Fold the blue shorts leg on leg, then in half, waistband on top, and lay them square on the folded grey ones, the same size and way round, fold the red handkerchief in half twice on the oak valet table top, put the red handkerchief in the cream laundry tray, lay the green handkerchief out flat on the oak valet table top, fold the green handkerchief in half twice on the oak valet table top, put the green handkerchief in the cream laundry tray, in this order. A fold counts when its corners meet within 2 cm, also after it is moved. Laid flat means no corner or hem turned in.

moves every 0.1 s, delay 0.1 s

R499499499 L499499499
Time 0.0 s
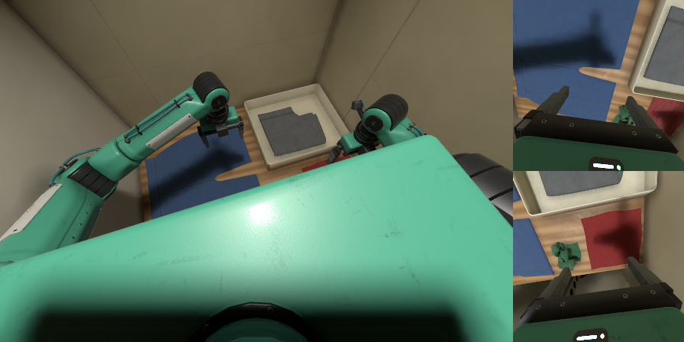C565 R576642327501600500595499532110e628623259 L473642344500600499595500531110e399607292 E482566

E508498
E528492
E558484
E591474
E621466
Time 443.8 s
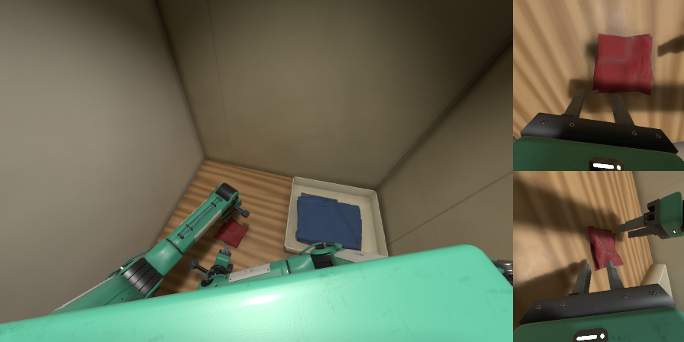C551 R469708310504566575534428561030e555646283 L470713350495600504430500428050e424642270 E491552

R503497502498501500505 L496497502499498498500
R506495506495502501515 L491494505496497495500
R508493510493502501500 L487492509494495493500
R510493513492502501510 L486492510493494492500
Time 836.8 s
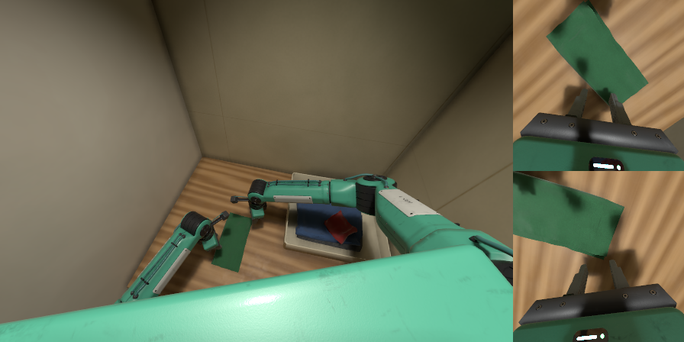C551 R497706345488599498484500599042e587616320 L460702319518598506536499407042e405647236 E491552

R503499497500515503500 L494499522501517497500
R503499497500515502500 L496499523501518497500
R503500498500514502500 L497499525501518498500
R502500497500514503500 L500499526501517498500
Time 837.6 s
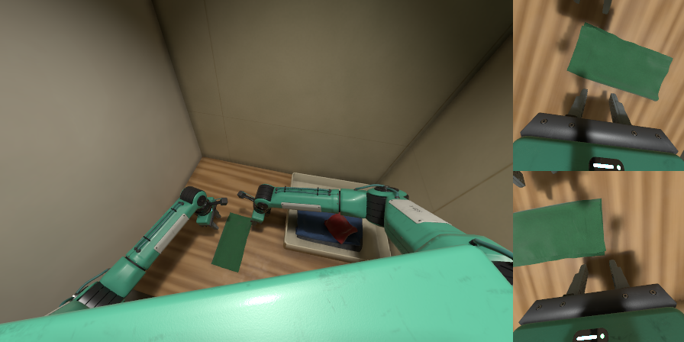C551 R499706343481598505524500597042e593620313 L460703341525597496485500401042e406641262 E491552

R501502498500506501500 L521508524501512500500
R500501498501504501500 L517506518501509500500
R500501497500503500500 L512504512501506500500
L507502506
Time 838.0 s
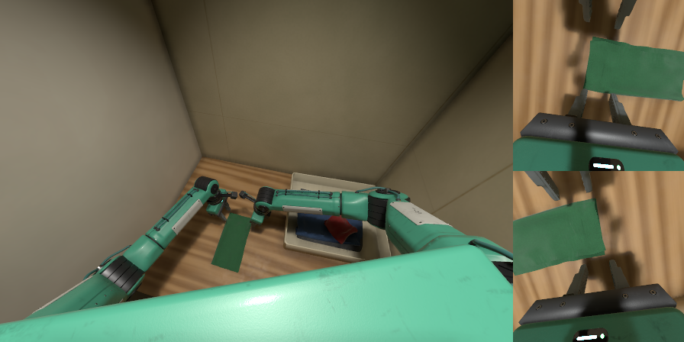C551 R499707342480598507532500595042e593621312 L468706350524597492469500405042e414638272 E491552

L502500501500501500500
R500499499 L499500499
hold
L500499499
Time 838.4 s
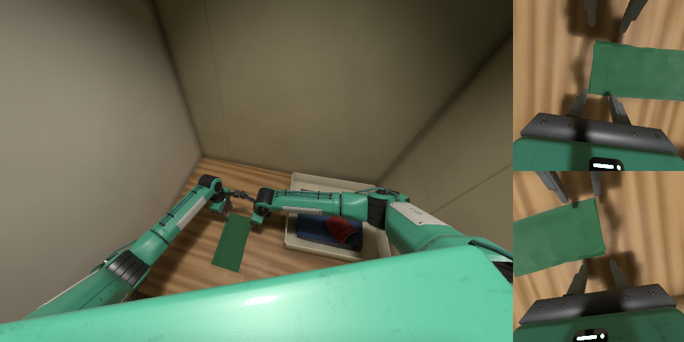C551 R499707342480598506532500595042e593621312 L469707351524597492467500405042e415638274 E491552

hold
hold
L500499498
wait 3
Le509503498
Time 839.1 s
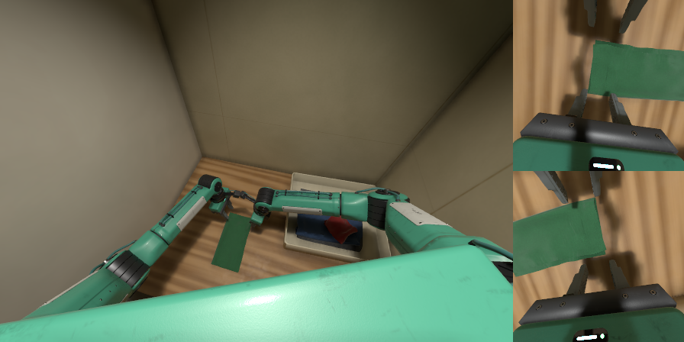C551 R499707342480598506532500595042e593621312 L469707351524597492468500405042e415638273 E491552

Le518508493
L501499499e524511490
Le526510490
Le527509491
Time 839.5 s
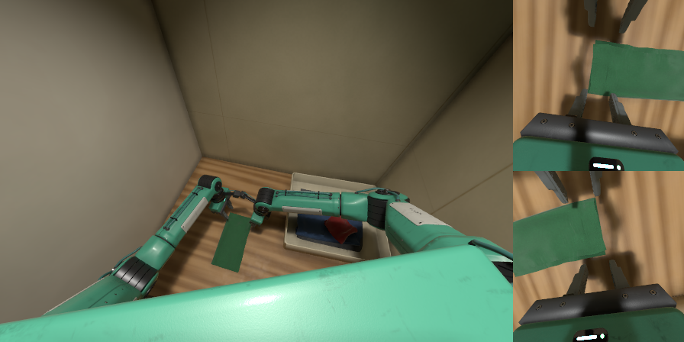C551 R499707342480598506532500595042e593621312 L469707351524597492468500405042e420641270 E491552

Le523506493
hold
L499499499
hold
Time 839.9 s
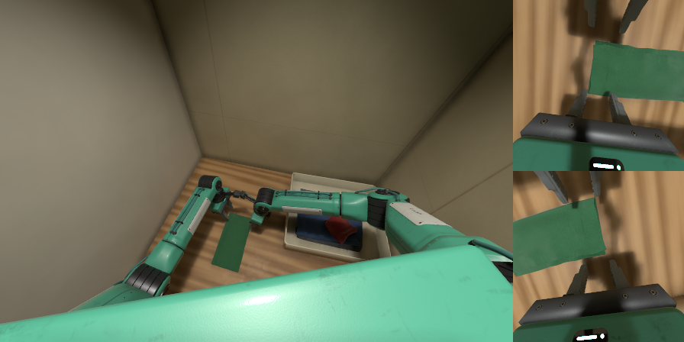C551 R499707342480598506532500595042e593621312 L469707351524597492468500405042e428644267 E491552

hold
hold
L496498492500499501531
L491498484501498501500
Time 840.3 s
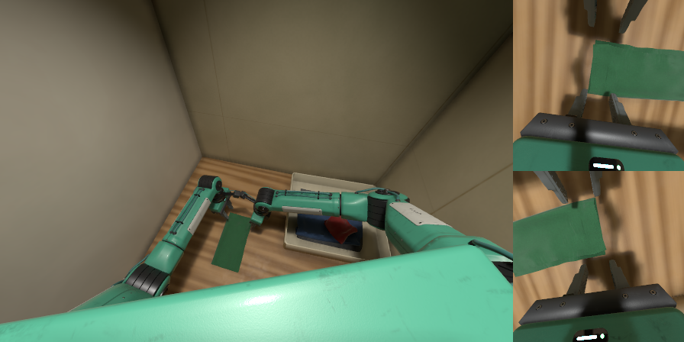C551 R499707342480598506532500595042e593621312 L469707350523597492468500405047e428645266 E491552

L487499476501497502500
L485499471501497502500
L485499468501496502500
L486499465500496503500
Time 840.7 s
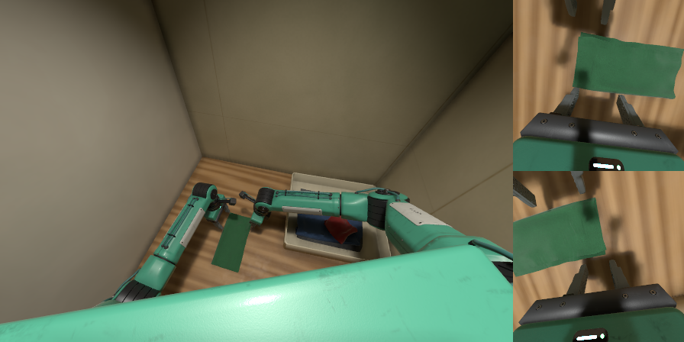C551 R499707342480598506532500595042e593621312 L463706339521598495473501404073e422648254 E491552

L488500464500497503500e491507467
L490501464501499503500
L491504464501500504500
L492505465501500504500
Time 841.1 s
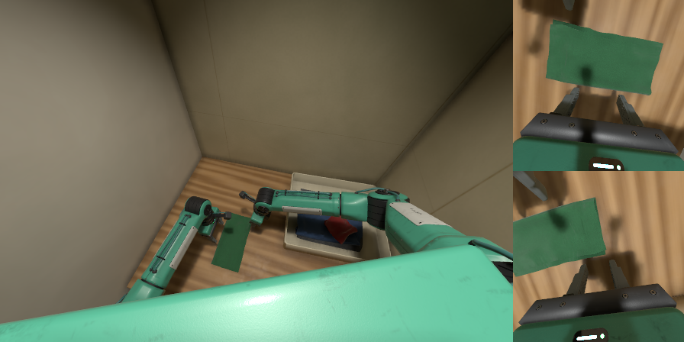C551 R499707342480598506532500595042e593621312 L459707326517598496475500403073e419650243 E491552

L494507468501500504500
L496509472501500504500
L500511481500500503500
L502511489500500502500
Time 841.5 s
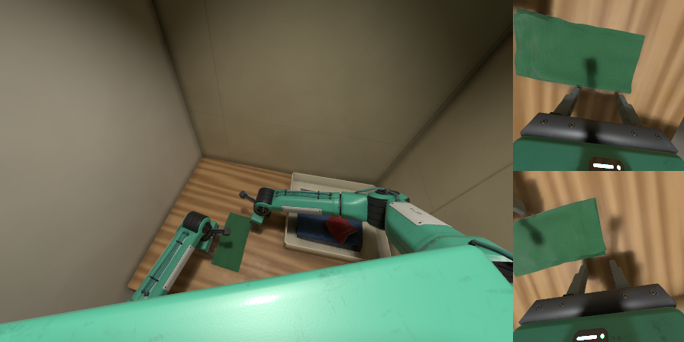C551 R499707343480598506532500595042e593621313 L457711314511599497475500403073e415651230 E491552

L503509495500500502500
L503505497
L504502498501500501500
L504502498501500501500
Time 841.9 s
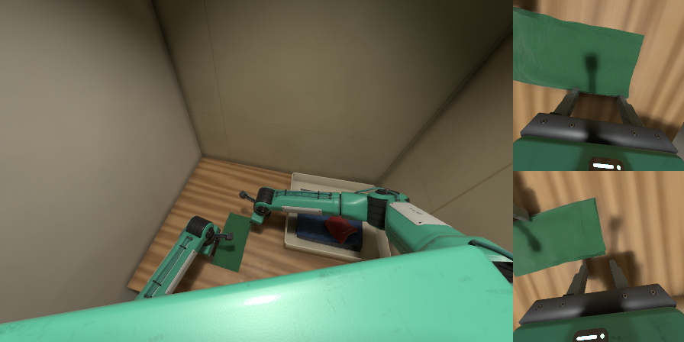C551 R499707343480598506532500595042e593621312 L458714312509600498475500403073e416651229 E491552

L504502498501500502500
L504502499
L504502499500500502500
L503503499500500502500
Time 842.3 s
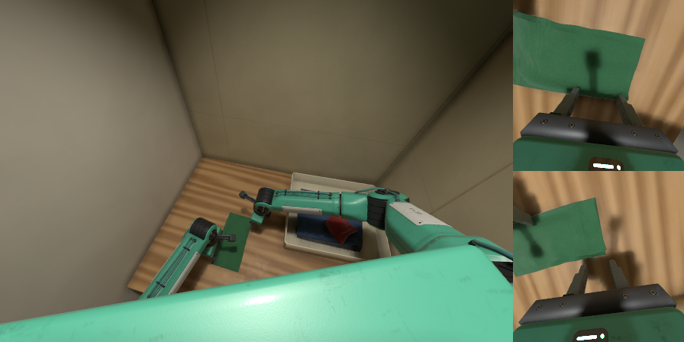C551 R499707343480598506532500595042e593621313 L460715312507600499475500403073e417651229 E491552

L502504498501500503500e507501500
L501504498501500503500
hold
hold
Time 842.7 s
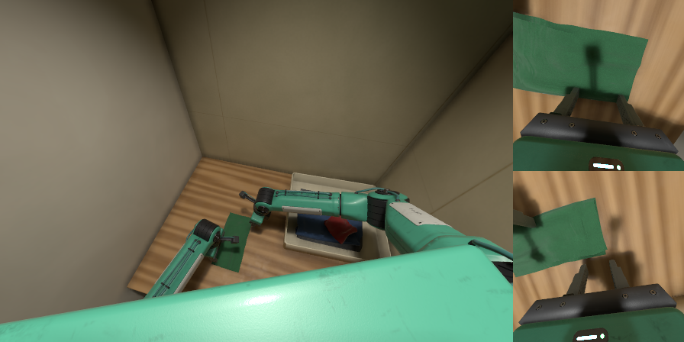C551 R499707343480598506532500595042e593621313 L460717312503600499475500403073e419652229 E491552

L500499500
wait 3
L500500499
L500501499
L500502499
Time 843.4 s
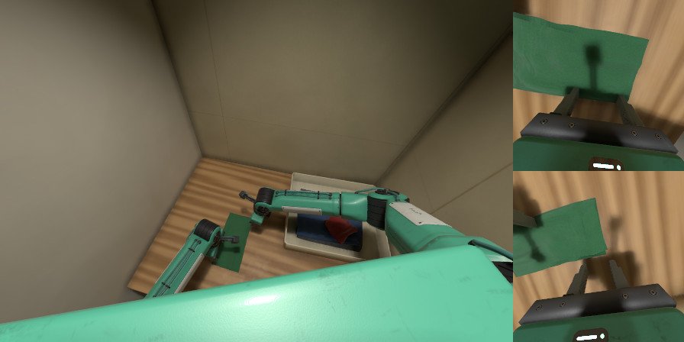C551 R499707343480598506532500595042e593621313 L460717312503600499475500403073e419652229 E491552

L500502499
L500502499
L500502499
hold
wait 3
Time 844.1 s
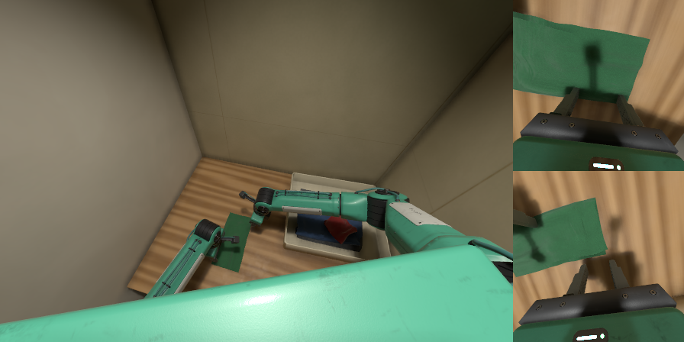C551 R499707343480598506532500595042e593621313 L460717312503600499475500403073e419652229 E491552

hold
hold
hold
hold
L500501499
hold
hold
L500502499
hold
hold
hold
hold
L500501499
hold
hold
L500502499
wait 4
R496500490501499503531
R492500479502497506500
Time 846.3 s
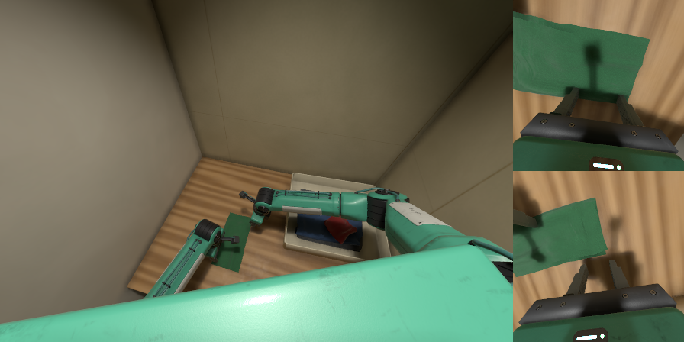C551 R499707343480598506532500595042e593621313 L460717312503600499475500403073e419652229 E491552

R488502469503496509500
R484503465504496510500
R482504461503496509500
R481504459502497508500
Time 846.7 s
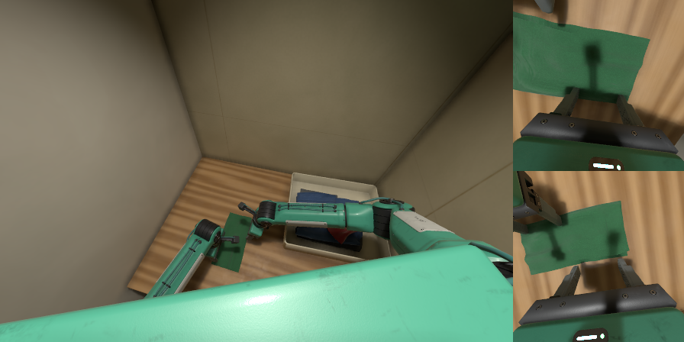C551 R493708330468594509527500596073e596625307 L460717312503600499475500403073e419652229 E491552

R480506459502498506500
R479508461502499505500
R478510466501500504500e488516485
R479511474501500503500
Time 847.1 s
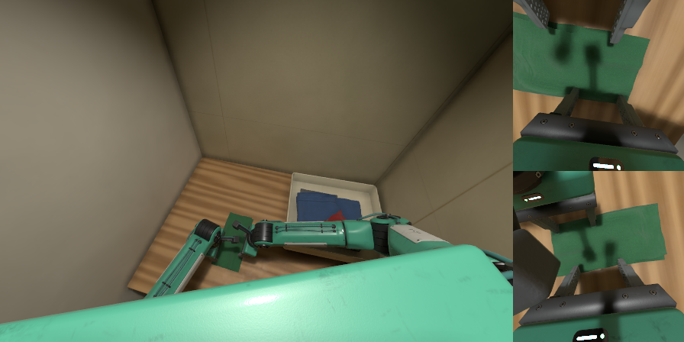C551 R484711312459591511525500597073e594633297 L460717312503600499475500403073e419652230 E491552

R483512483
R487510490
R494506496
hold
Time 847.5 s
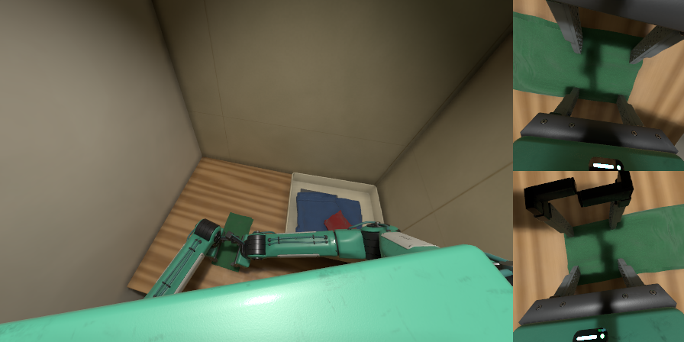C551 R478715308458590511525499597073e590637295 L460717312503600499475500403073e419652230 E491552

R501500500
hold
hold
hold
R500500500
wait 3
R500501499
hold
hold
R500500500
hold
hold
R500501499
hold
hold
R501500499
R502500499
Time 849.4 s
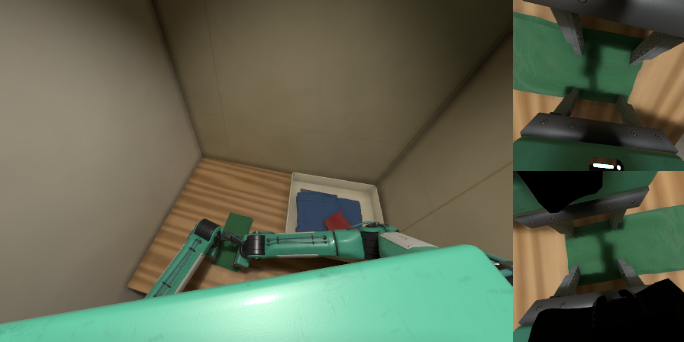C551 R478716308458590511525500597073e589637295 L460717312503600499475500403073e419652230 E491552

R503501499
R504501498
R504502498
R504502498
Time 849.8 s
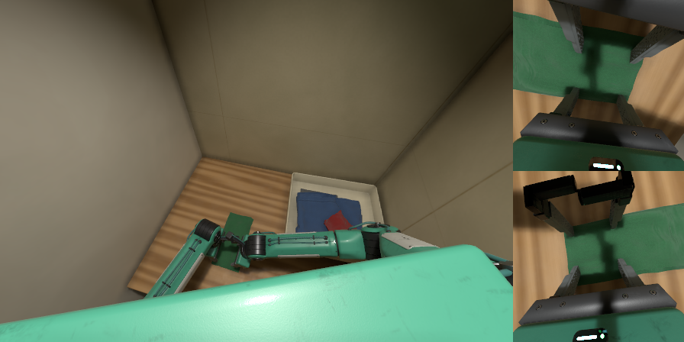C551 R479716307458590511525500597073e590637294 L461717312503600499475500403073e419652230 E491552

R504502498
hold
R503502498
hold
